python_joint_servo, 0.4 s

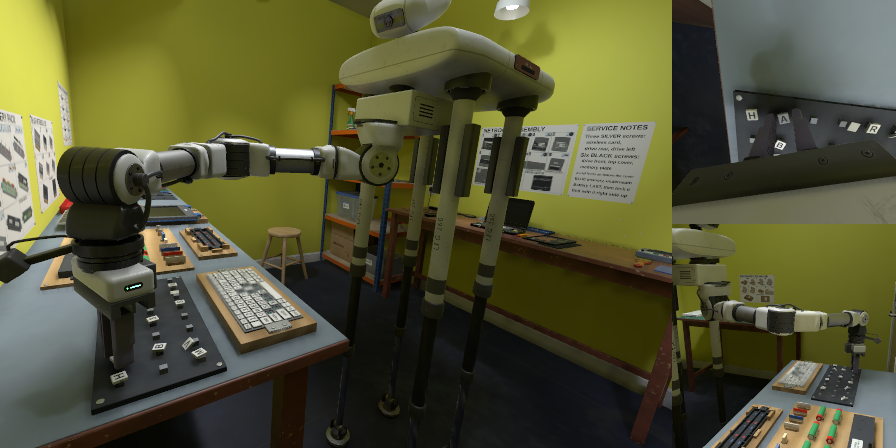R joints 25 88 -94 81 -91 86 -143, 808 164 20, 0 0 -100, 34 -94 0, 24. Torso joints 608. Base. Camera 803 602 284, -59 -78 -21, -81 59 8
arm.servo_j([0.429, 1.541, -1.632, 1.419, -1.589, 1.504, -2.498])
arm.gripper.move(0.024)
torso.move(0.608)
base.move(0.000, 0.000, 0.000)

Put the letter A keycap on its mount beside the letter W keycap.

arm.servo_j([0.429, 1.544, -1.630, 1.419, -1.587, 1.507, -2.499])
arm.gripper.move(0.010)
